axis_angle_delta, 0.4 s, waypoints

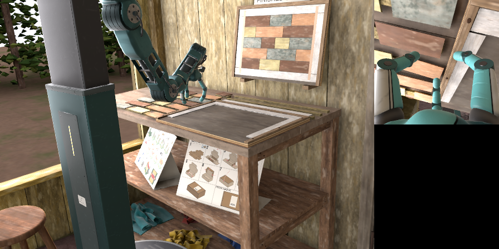R 524 146 52, 3 12 -99, -41 -90 -12, 79, tips 0 -48 153, 42 24 152, -41 24 152. Base. Camera -708 -1062 452, 67 68 -29, 69 -72 -8

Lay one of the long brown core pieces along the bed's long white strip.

position: 5.0 7.1 -1.3; rotation: -0.50 0.16 -0.85 14.0; gripper: 8.0; thumb: 0.0 -0.1 0.0; index: 0.0 0.0 0.0; middle: 0.0 0.0 0.0
base: 0.0 0.0 0.0
